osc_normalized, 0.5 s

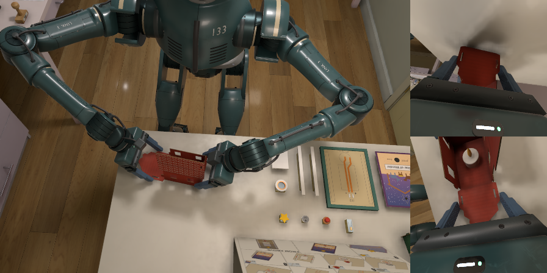R 430 -89 16, 6 59 -81, 100 -10 0, 91. L 444 64 45, -5 -59 -81, 99 -10 1, 91. Base. Camera 820 92 944, -48 -4 -88, -12 99 3

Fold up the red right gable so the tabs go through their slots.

[0.000, 0.035, 0.079, -0.154, 0.019, -0.005, -0.64, 0.000, 0.000, 0.000, 0.000, 0.000, 0.000, -0.59, 0.000, 0.000, 0.000]
